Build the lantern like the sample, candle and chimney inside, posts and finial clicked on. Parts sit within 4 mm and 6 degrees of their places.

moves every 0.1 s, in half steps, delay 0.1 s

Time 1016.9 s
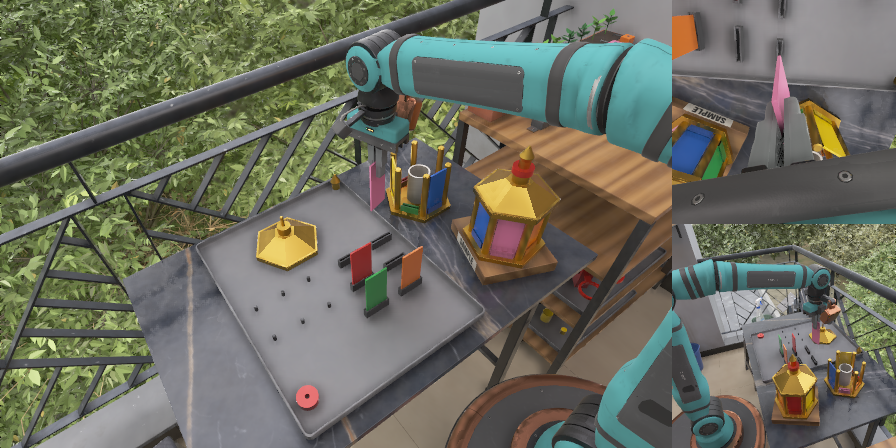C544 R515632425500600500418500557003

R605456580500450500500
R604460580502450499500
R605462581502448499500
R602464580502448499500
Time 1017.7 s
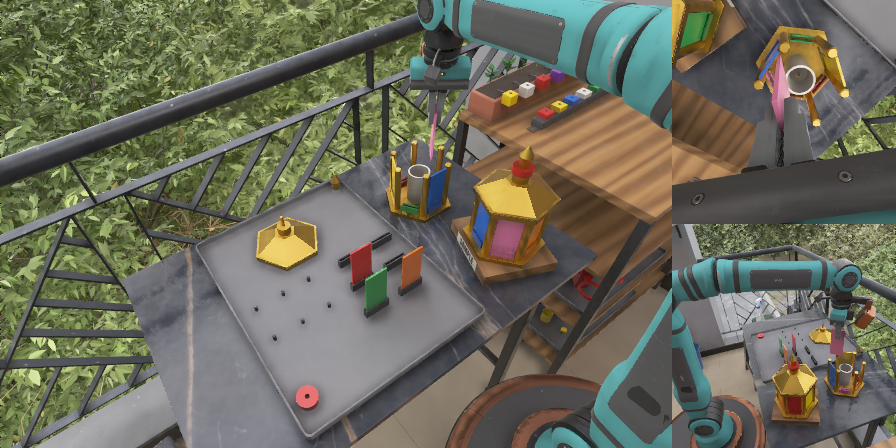C544 R547620450499600500400499506003

R576508558502472498500
R556538544
R539566529
R521596515
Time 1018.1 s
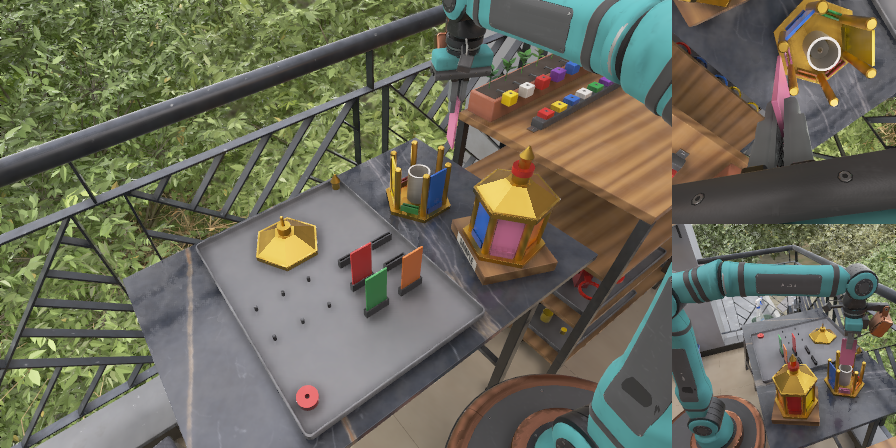C544 R557624459500600500400500494003

R510620505
R504634500500500500500
R502636500
R500618498
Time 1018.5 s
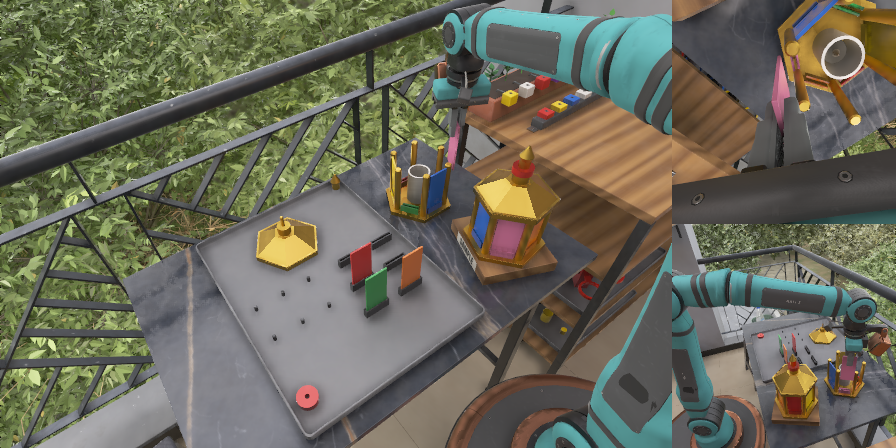C544 R558644460500600500400500493003

R500590498
R500554498
hold
hold
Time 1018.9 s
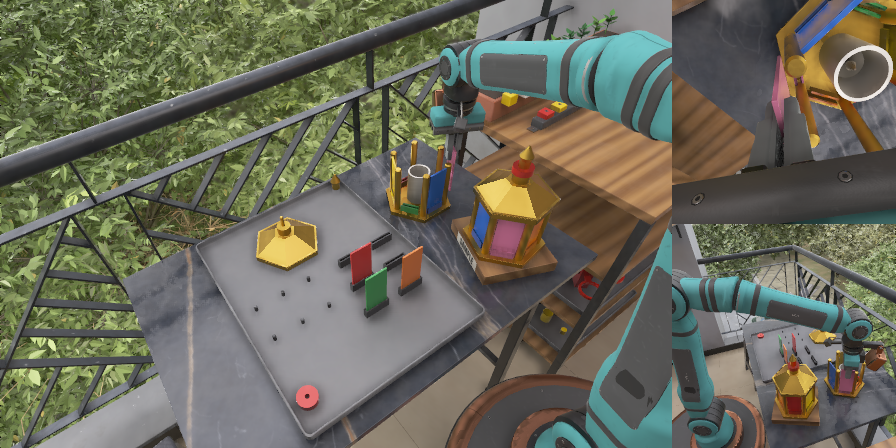C544 R558656460500600500400500494003

hold
hold
R500498498
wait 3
R498498496
hold
hold
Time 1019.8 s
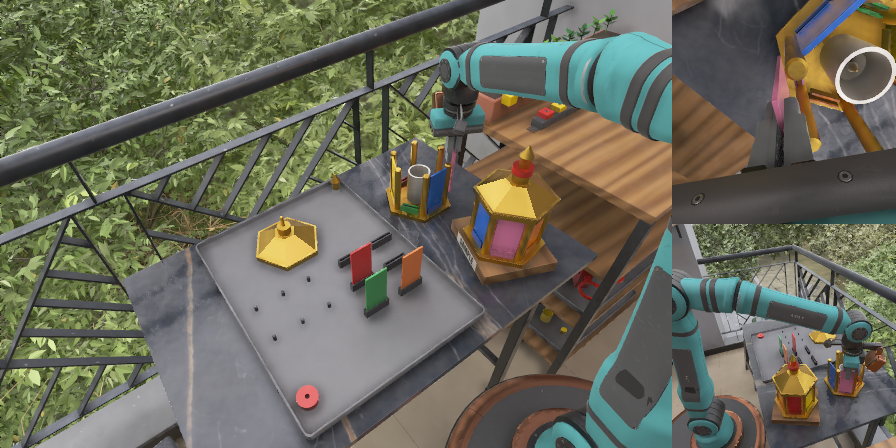C544 R558657459500600500400500494003

hold
hold
R486498497
R476500498
R474502498500498500500
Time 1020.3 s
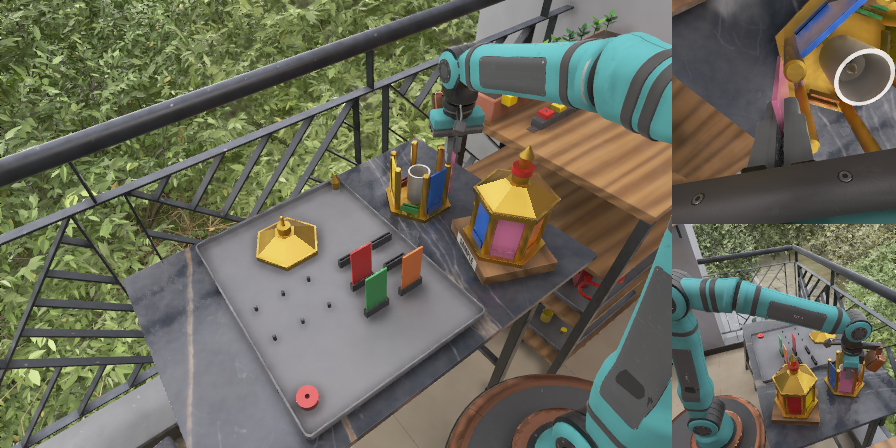C544 R557657459500600500400500494003

R480506497
R490510497
R496516498
R498526498
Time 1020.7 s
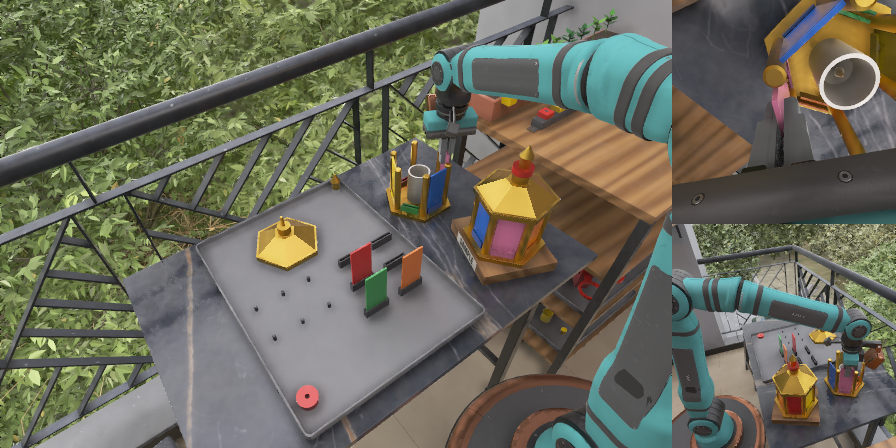C544 R554658459500600500400500493003

R500532498
R500528498
hold
hold
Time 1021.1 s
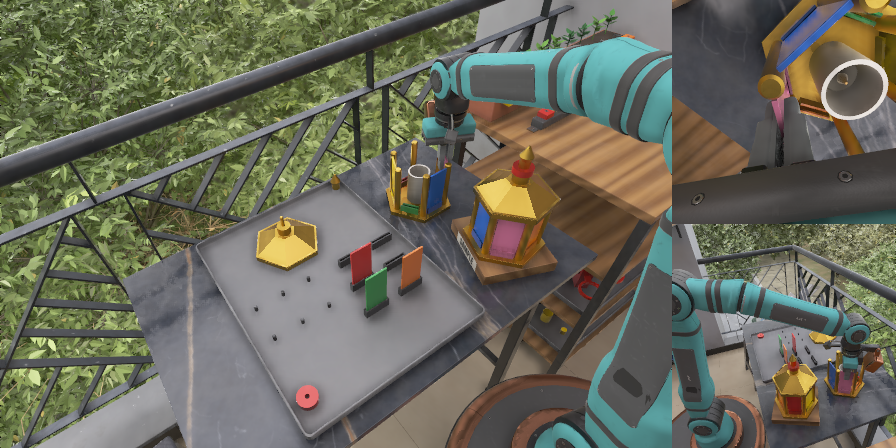C544 R554663459500600500400500493003

hold
R500502498500500500525
hold
hold
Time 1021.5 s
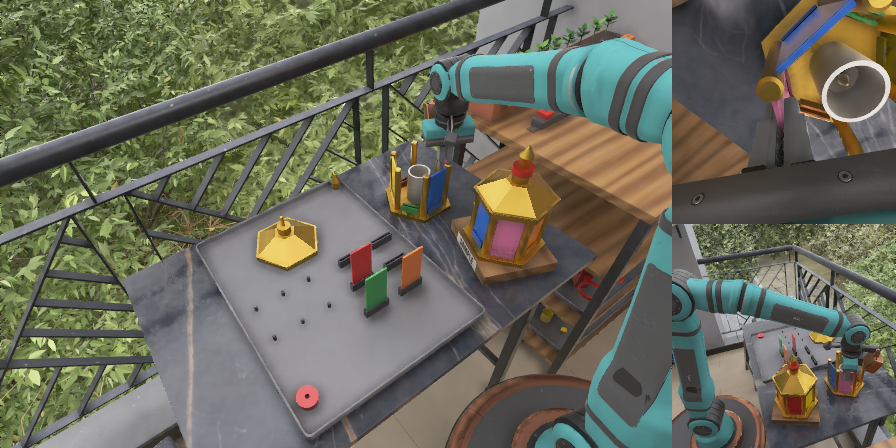C544 R554663459500600500400500493015

hold
R502492498
R502474498
R500452498
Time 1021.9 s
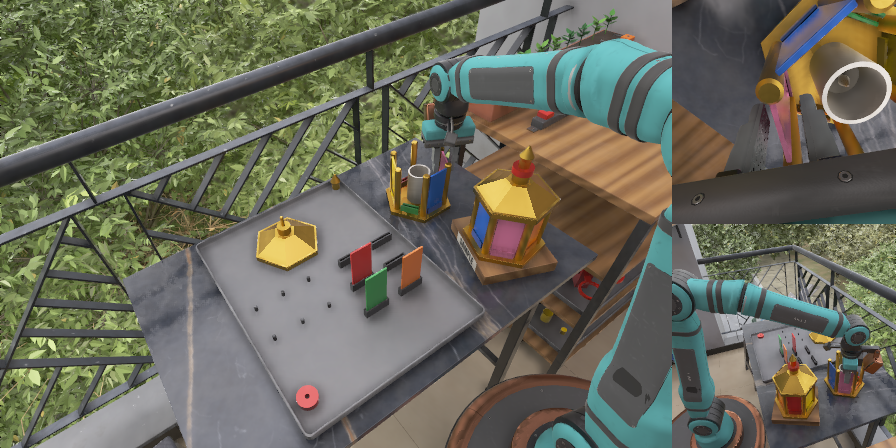C544 R554663459500600500400500493028

R500422498
R498402496500502500500
R497404488500508500500
R492416473500514500500
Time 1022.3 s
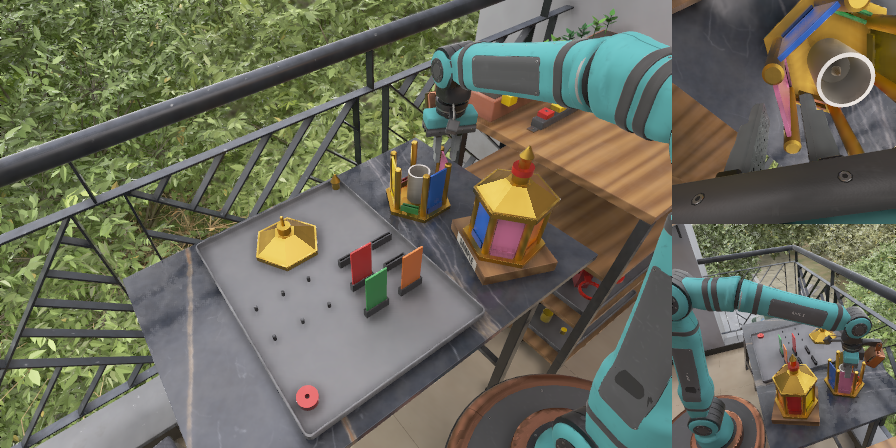C544 R554652459500600500400500493028

R483434449500524500500
R473446427500532500500
R463460402500540500500
R456470386500546500500
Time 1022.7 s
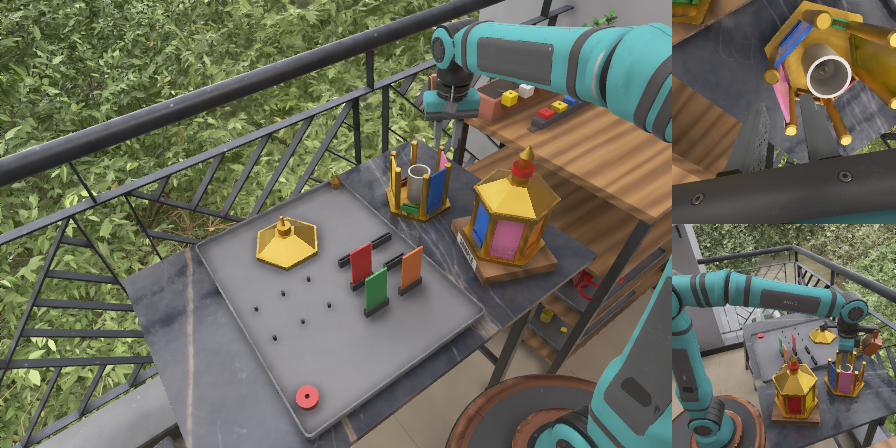C544 R552642453500600500400500504028

R452480374500550500500
R451488370500550502500
R449494368500550502500
R450498369501550502500
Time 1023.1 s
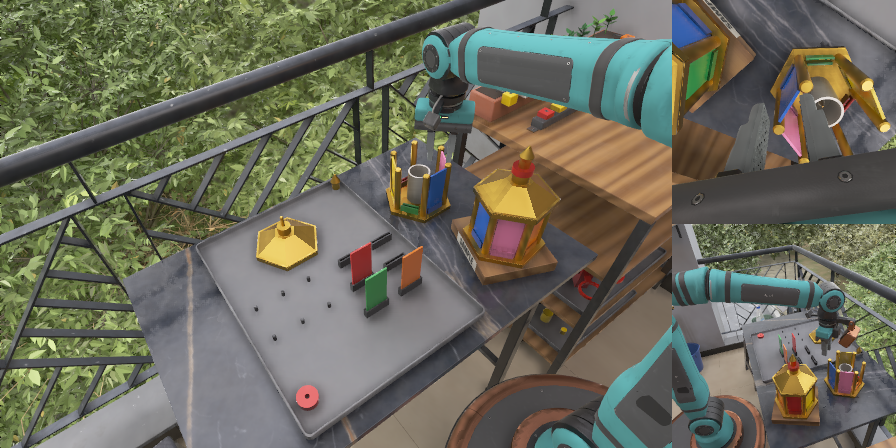C544 R545639435500600500404500529028

R450502367498550501500
R451506369498550501500
R451510368498550501500
R452516369498550501500
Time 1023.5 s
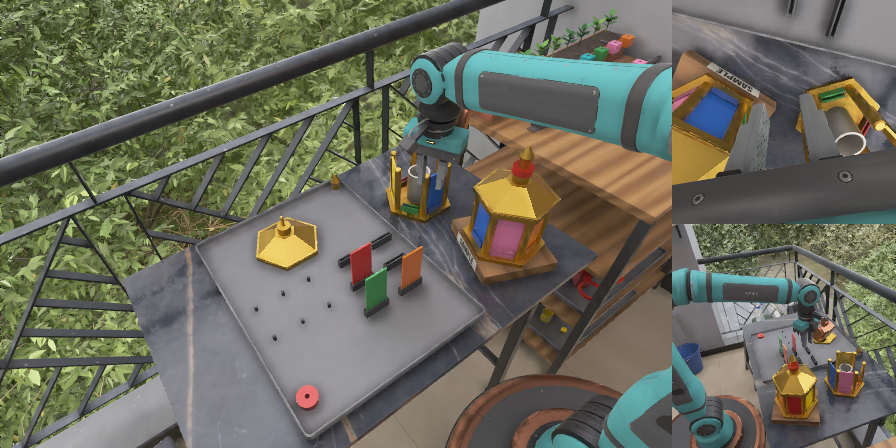C544 R536639412500600501418500557028

R455522379498548501500
R460530392498544501500
R469538413499538501500
R476546435499530501500
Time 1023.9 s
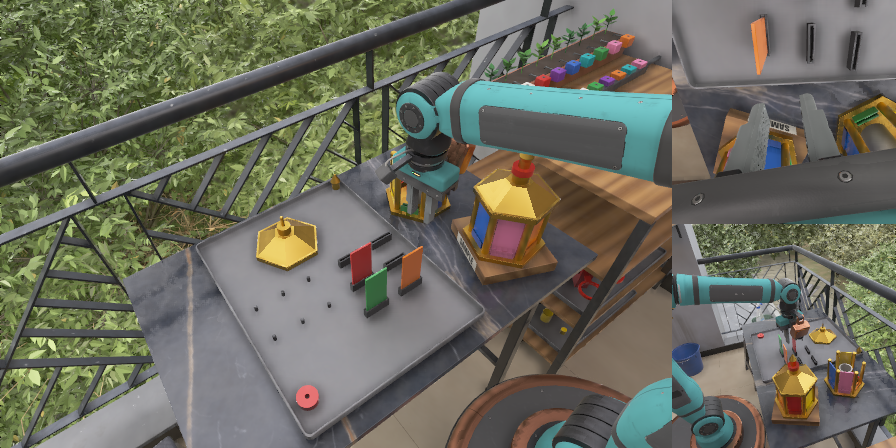C544 R529643393500600501435500576028

R486552457499520502500
R491552476499512502500
R496540488
hold
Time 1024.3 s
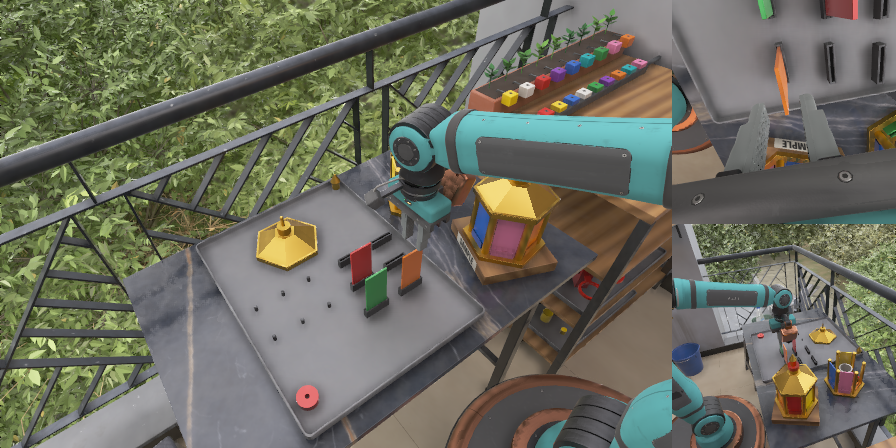C544 R526651387500600500444500583028

hold
R501500498500500500500
hold
hold
R500520500
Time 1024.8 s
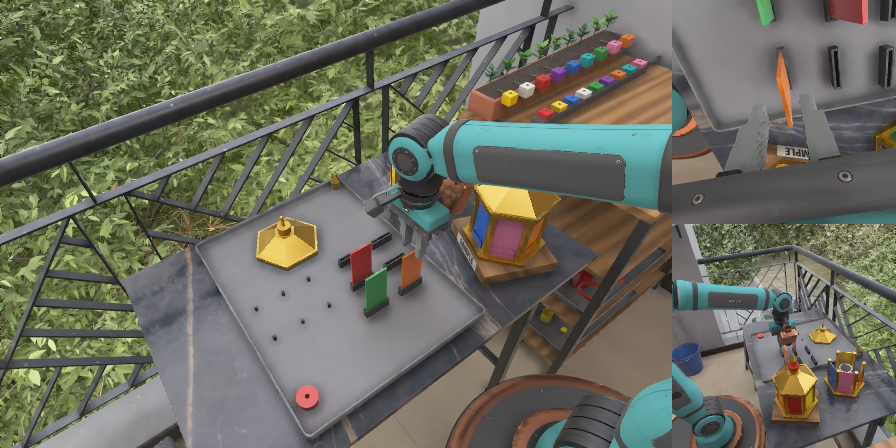C544 R526653386500600500444500583028

R500544500
R502560501
R503562499
R503546499
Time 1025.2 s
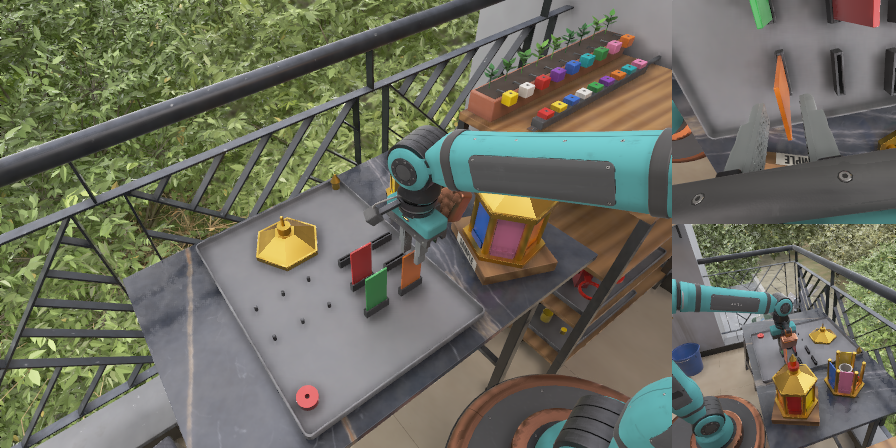C544 R526661386500600500444500583028

hold
hold
R501500498500500500472
hold
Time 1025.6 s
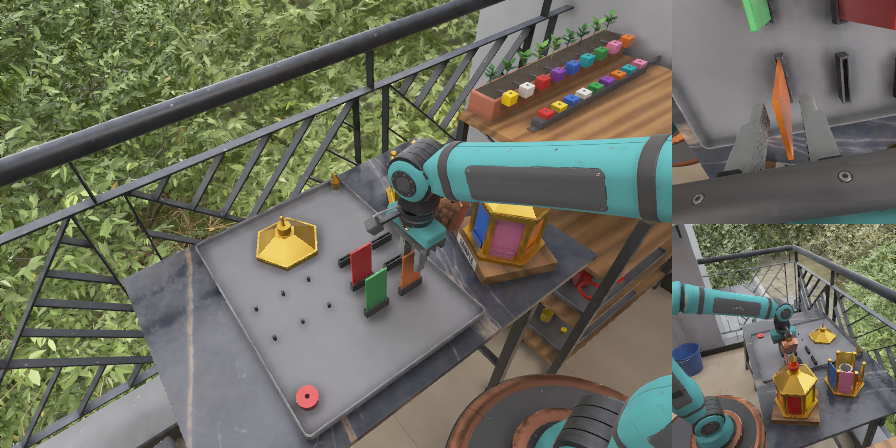C544 R526664386500600500444500583025

hold
hold
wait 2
R501474498
R501446498
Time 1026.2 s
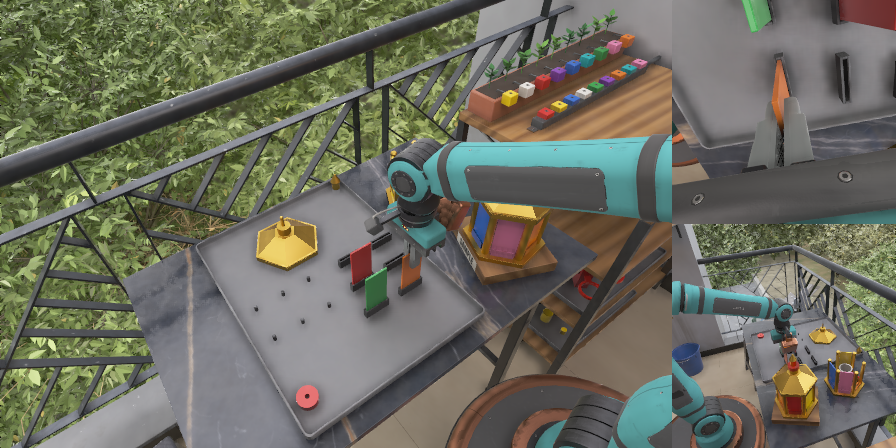C544 R526664386500600500444500583003

R501412498500502500500
R502390501500506500500
R505386511500510500500
R507392522500514500500
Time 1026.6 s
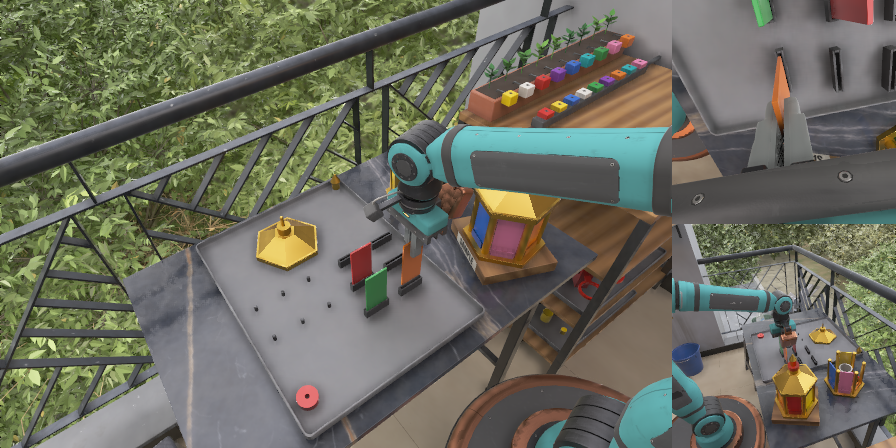C544 R526651387500600500446500584003

R511404538500518500500
R514410553500522500500
R518416573501524498500
R524420590501526498500
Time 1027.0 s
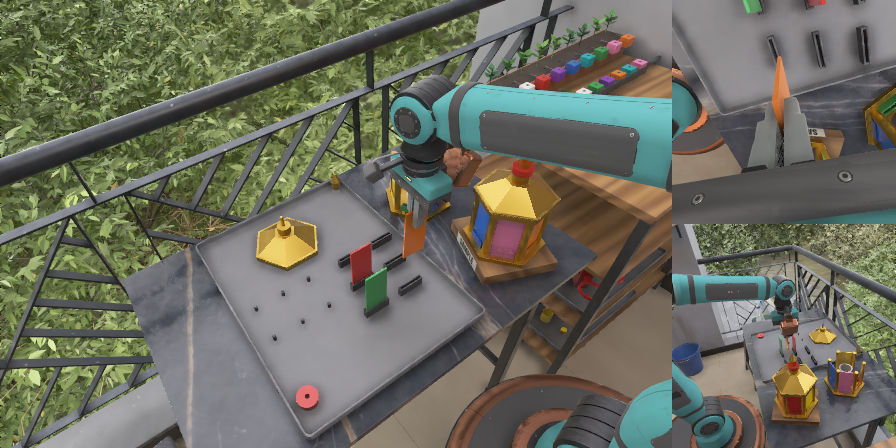C544 R527638392500600500453500588003

R529428608501528498500
R533436622500530500500
R535442633500532500500
R537450641502532501500
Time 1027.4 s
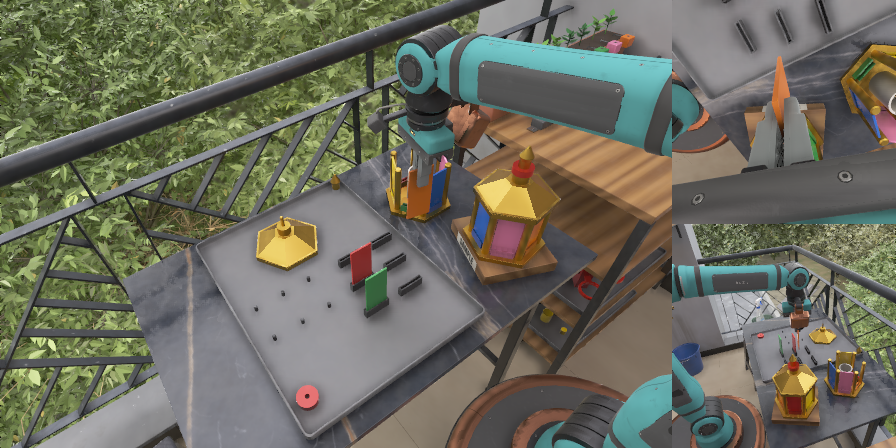C544 R532625410500600500468500595003

R537456643502532501500
R538462646502534499500
R538464647502534498500
R538466646500534498500
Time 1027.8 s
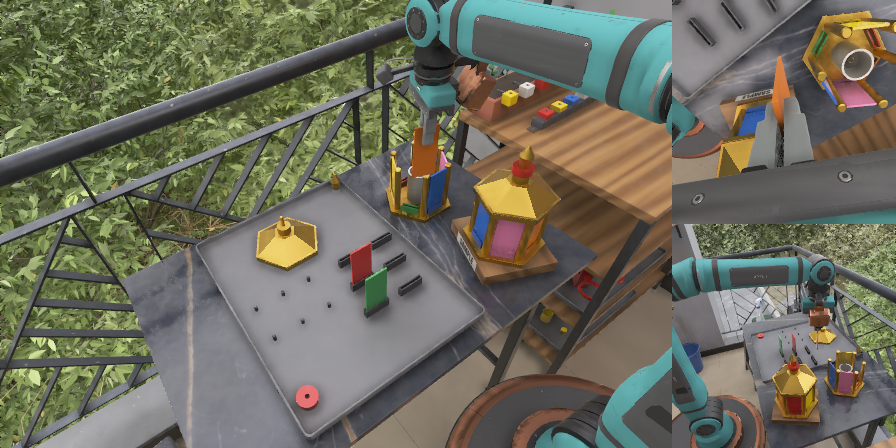C544 R537619430499600500483500599003

R539468648500532500500
R538470645500532500500
R536478635502530500500
R532488622502528500500
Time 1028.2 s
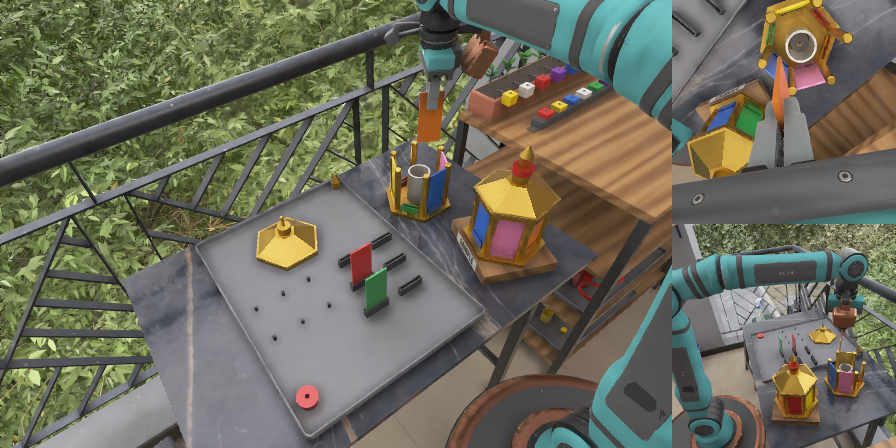C544 R542614453500600499501501600003

R528510599502524500500
R521534576502522500500
R515566551500522500500
R509594531500524500500
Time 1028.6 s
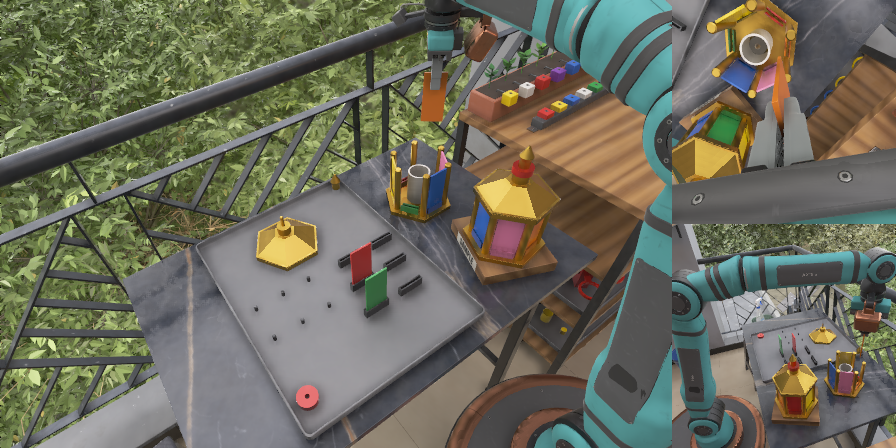C544 R547616472500600500517500599003

R505622515500526500500
R501638506502530500500
R500646500502532499500
R499644498502530499500
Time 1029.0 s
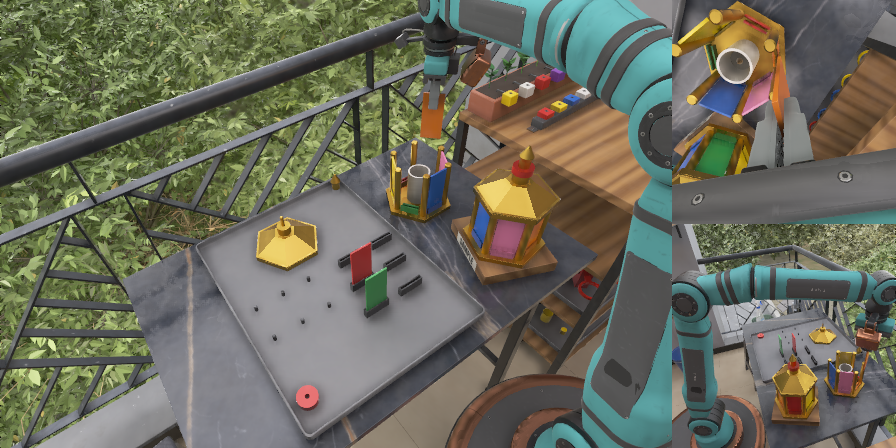C544 R548632475500600500529500596003

R501624497500524500500
R501596497500516500500
R501558497
R501528497
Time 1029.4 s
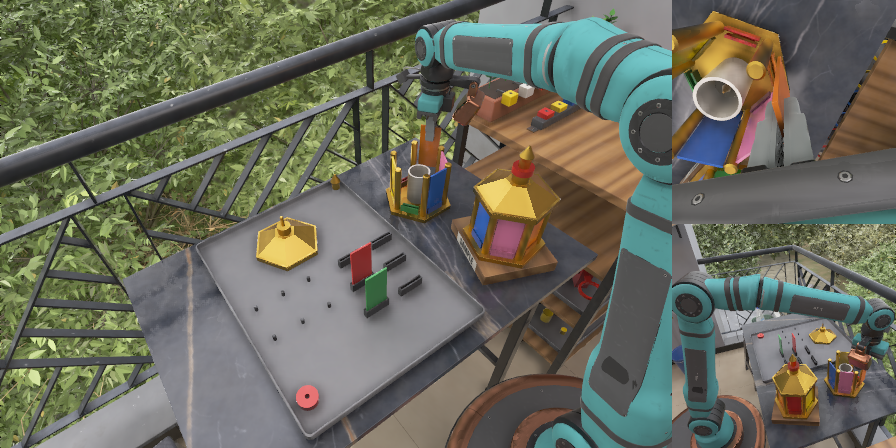C544 R548654475500600500543500590003

hold
hold
hold
R494500487
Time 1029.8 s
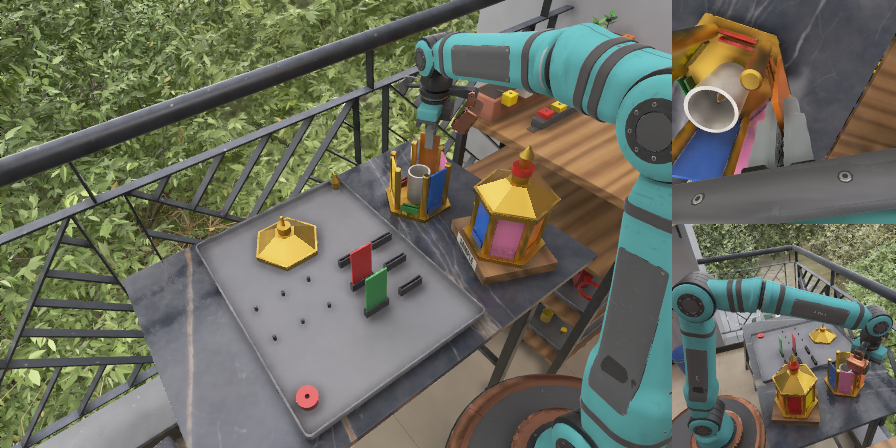C544 R548656475500600500544500590003

R489502477
R488502475
R490504480
R495510489
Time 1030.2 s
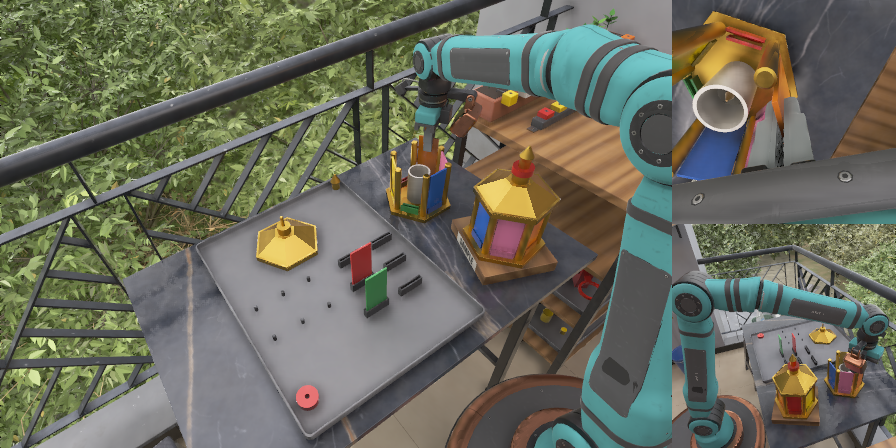C544 R546657472500600500544500590003

R497516495
R501526497
R501532497
R501526497
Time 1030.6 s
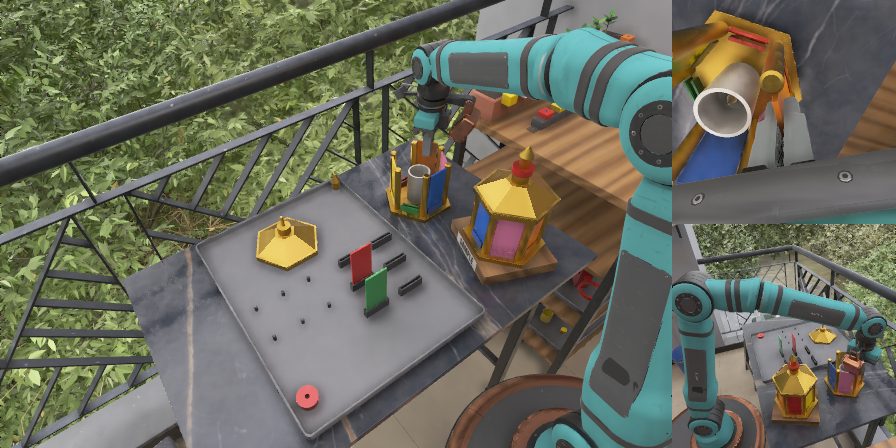C544 R546661471500600500544500590003

R501516497
hold
hold
hold
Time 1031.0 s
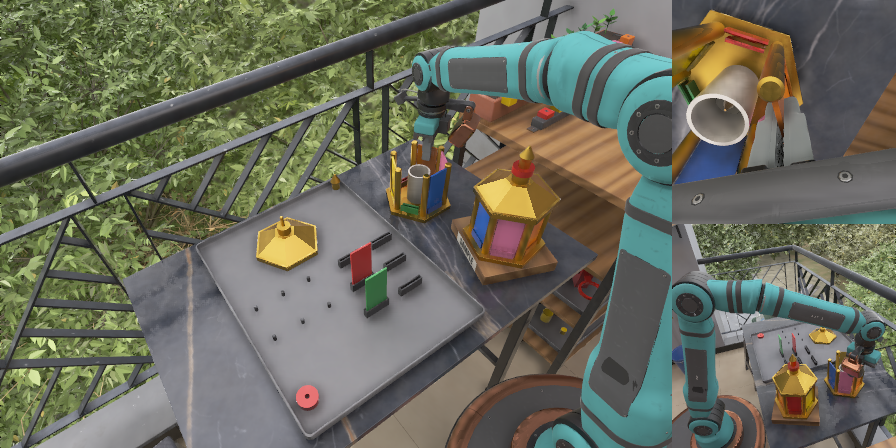C544 R546663471500600500544500590003

R500500500500500500525
hold
hold
hold
R501486497
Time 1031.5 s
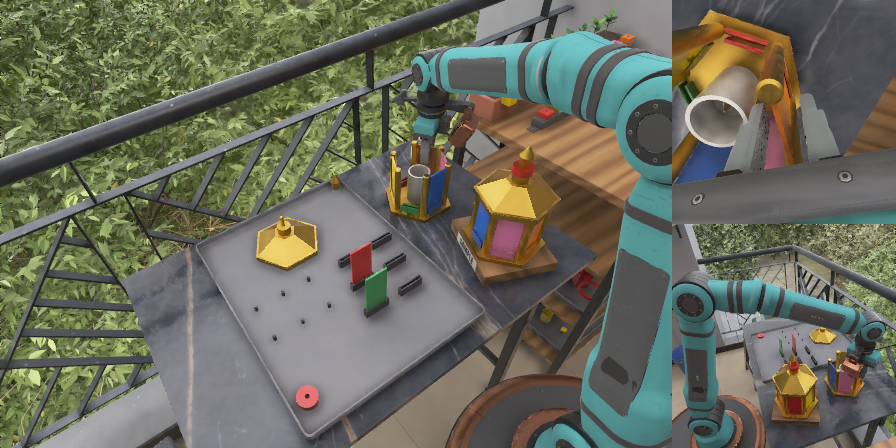C544 R546663471500600500544500590028

R501466497
R501438497
R500412496
R495406489500496500500
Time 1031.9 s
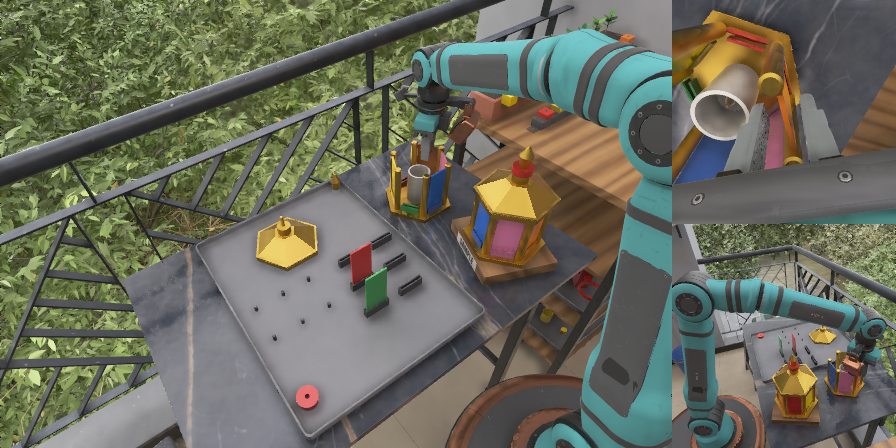C544 R546658471500600500544500590028

R487414477500490500500
R476432456500482500500
R465446435500474500500
R454458413500468500500
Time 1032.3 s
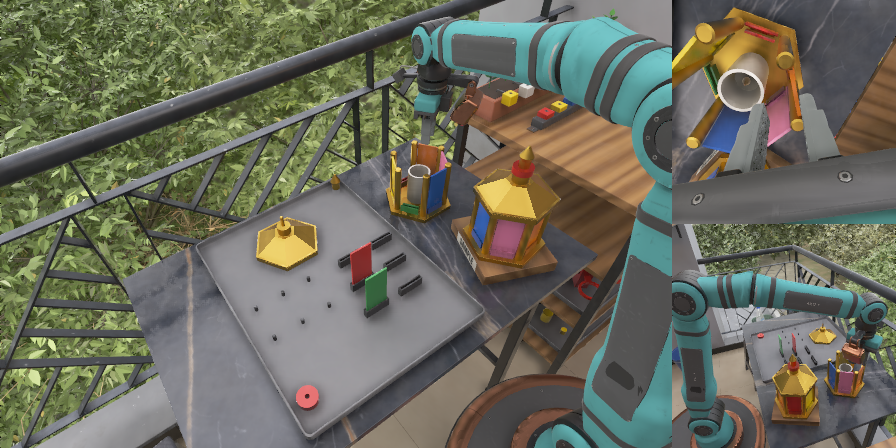C544 R544645467500600500538500592028

R442466396500462500500
R435472385500460500500
R431478376498458501500
R430484372498456500500
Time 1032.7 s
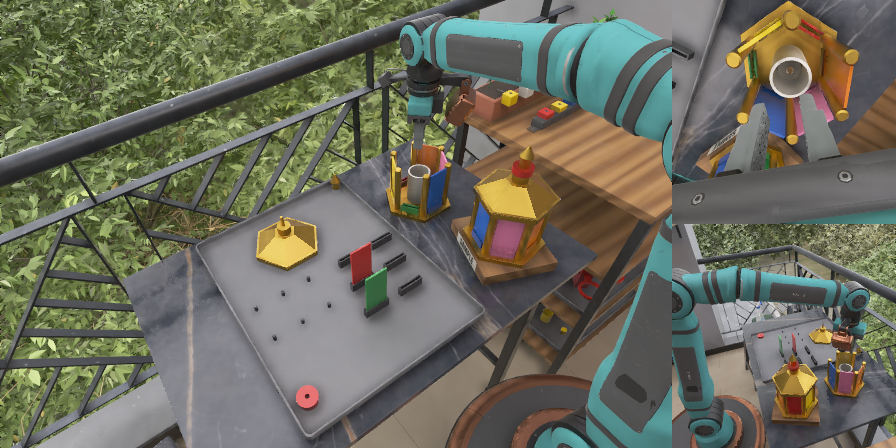C544 R535640452500600501519499598028

R430488372498456500500
R430492373500456500500
R430496371500456500500
R430498371500456502500
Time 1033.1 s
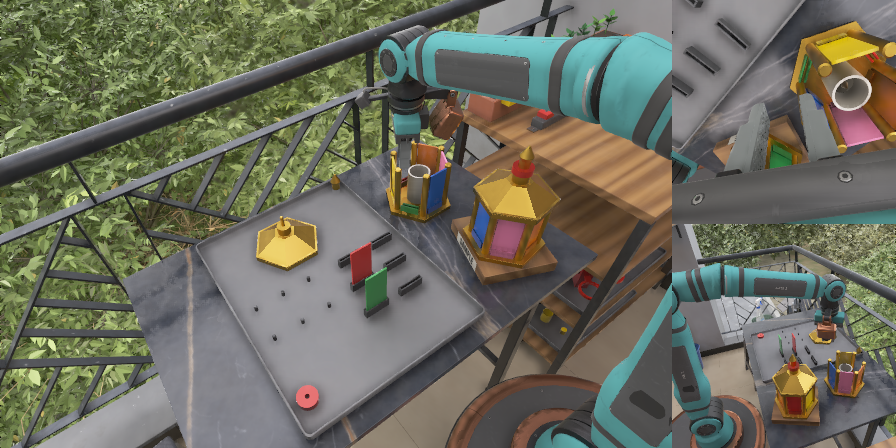C544 R525639434501600500499500600028

R431502373500456502500
R430506373500456502500
R433514377498456502500
R436520382498458499500
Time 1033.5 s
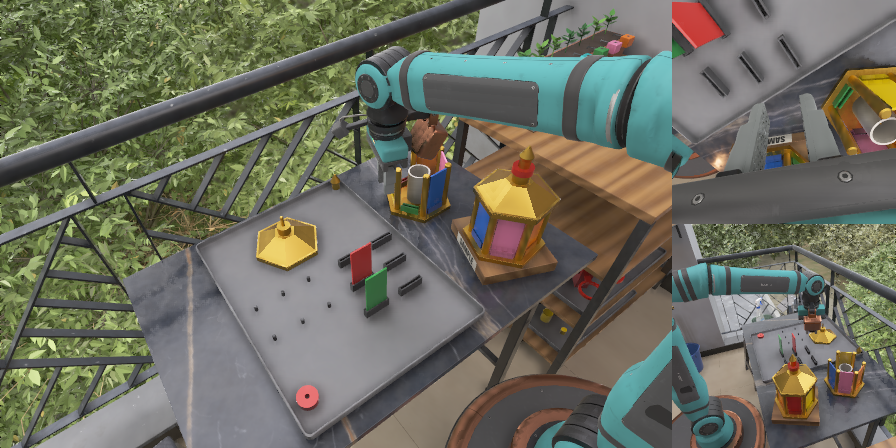C544 R513639412500600501472499596028

R442528393498462499500
R451536410499468502500
R462544428499472502500
R473550451499478502500
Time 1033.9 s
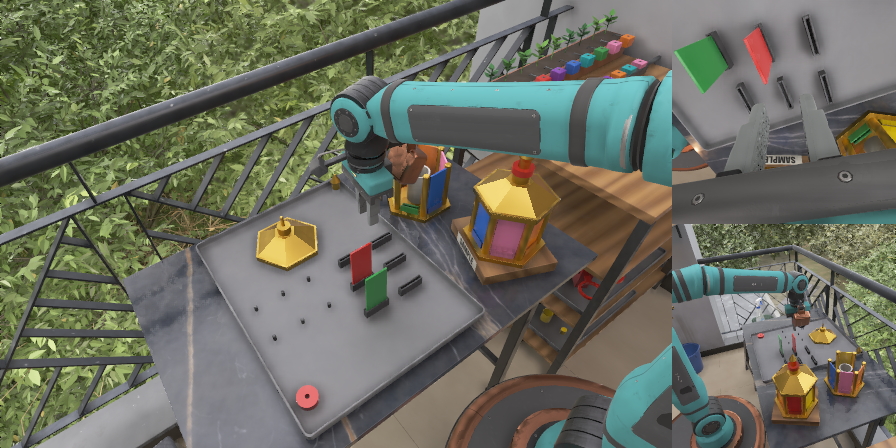C544 R503644396500600501453500588028

R483554468499484502500
R491544483499490502500
R498528492
hold
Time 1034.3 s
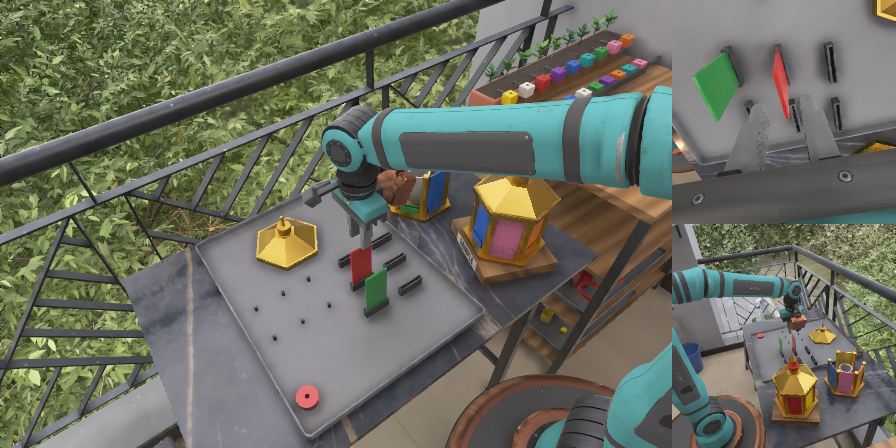C544 R500652391500600500446500584028

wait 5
R503498499
hold
hold
R503520499
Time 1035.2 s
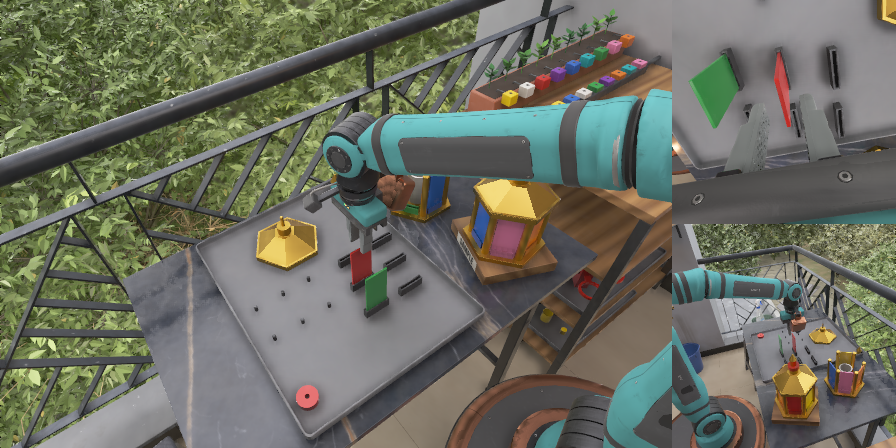C544 R501653391500600500445500584028

R504542498501498498500
R503560499
R503562499
R503546499500500500500
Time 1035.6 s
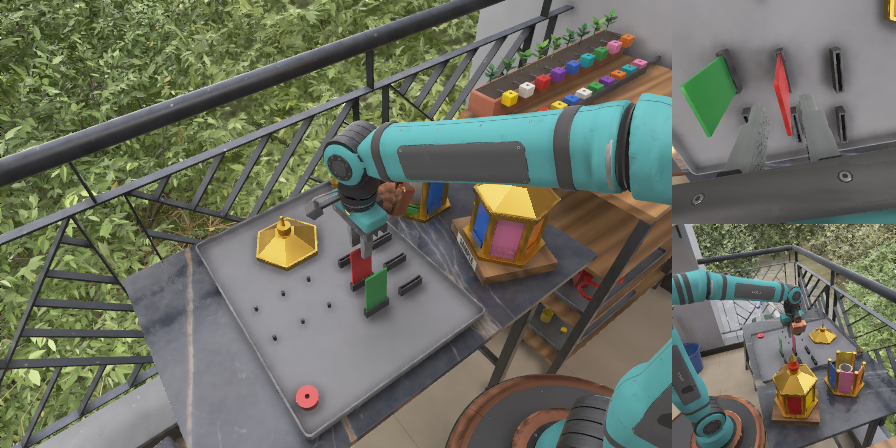C544 R501659391500600500444500583028

hold
hold
R503500499500500500472
hold
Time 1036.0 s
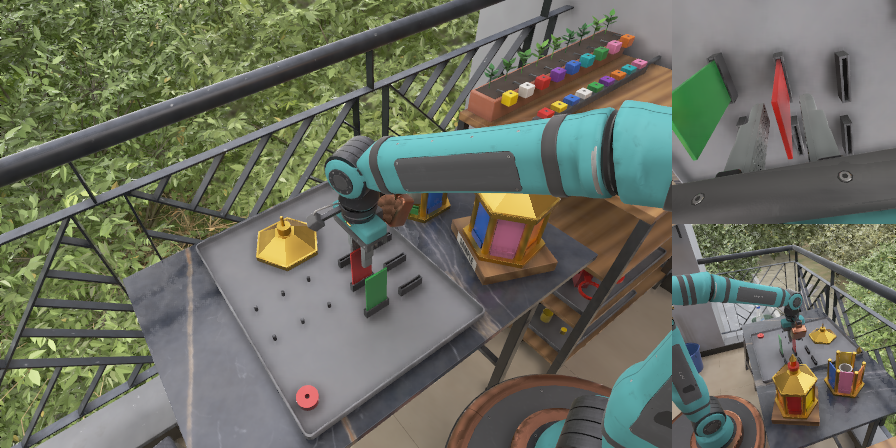C544 R501664391500600500445500583028

hold
R501498498
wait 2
R501476498
R503450499
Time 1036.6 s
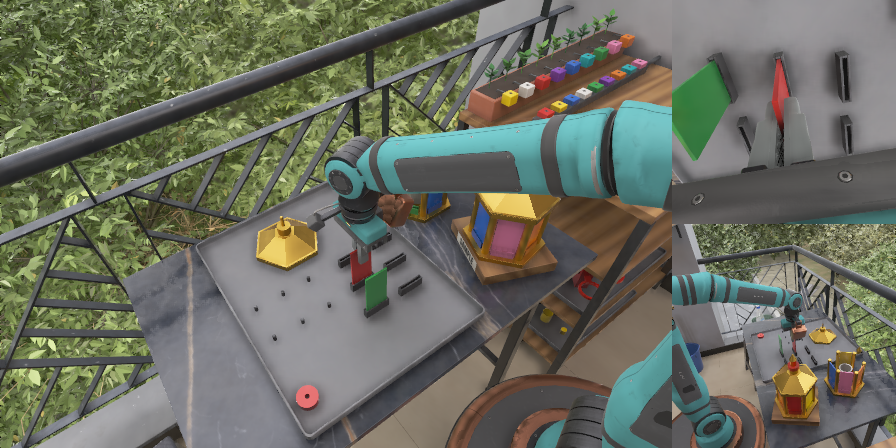C544 R501664391501600500444500583003

R504422505
R507404512
R511402527
R517406543
